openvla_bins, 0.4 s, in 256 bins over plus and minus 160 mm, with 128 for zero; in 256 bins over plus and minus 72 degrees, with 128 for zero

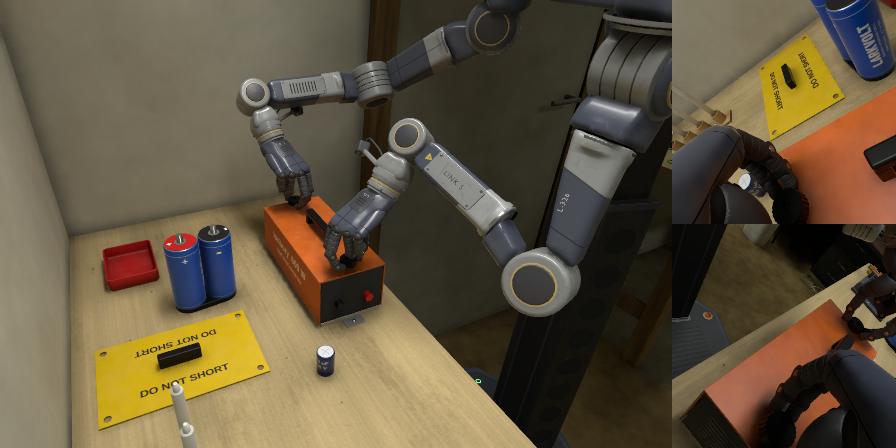R -93 -56 1034, -2 85 52, 71 38 -59, 28, tips 15 25 124, 24 68 125, 6 68 126, -10 43 56, -22 42 51. L 23 63 839, -3 86 51, 82 -27 50, 28, tips 16 -25 125, 24 -68 125, 6 -68 125, -10 -43 56, -22 -41 51. Base. Camera 611, 3 -86 -51

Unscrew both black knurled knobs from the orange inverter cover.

128 128 128 126 189 165 97 128 125 128 128 131 128 128 131 128 128 126 133 128 127 131 128 127 128 126 190 164 92 128 132 128 128 127 128 128 126 128 127 128 129 128 129 129 128 128 128
